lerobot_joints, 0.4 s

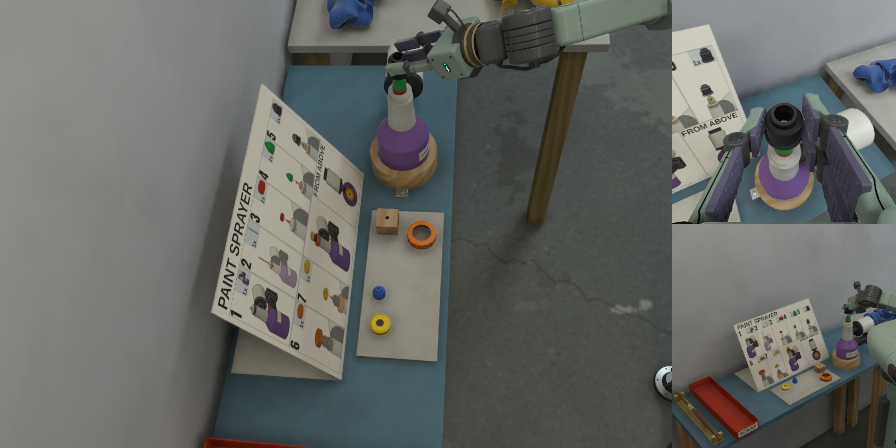R joints 65 101 -64 120 -116 76 61, 803 -16 299, 84 0 -55, 0 -100 -1, 33. Torso joints 560. Base. Camera 380 692 1143, 36 -39 -85, -85 -52 -12
{"j1.pos": 64.5, "j2.pos": 101.0, "j3.pos": -64.4, "j4.pos": 120.2, "j5.pos": -116.0, "j6.pos": 76.1, "j7.pos": 60.8, "grip.pos": 27, "t1.pos": 560.3, "forward.pos": 0.0, "left.pos": 0.0, "turn_left.pos": 0.0}

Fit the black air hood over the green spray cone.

{"j1.pos": 64.7, "j2.pos": 100.4, "j3.pos": -65.3, "j4.pos": 121.0, "j5.pos": -117.2, "j6.pos": 75.9, "j7.pos": 61.5, "grip.pos": 0, "t1.pos": 560.3, "forward.pos": 0.2, "left.pos": 0.0, "turn_left.pos": 0.0}
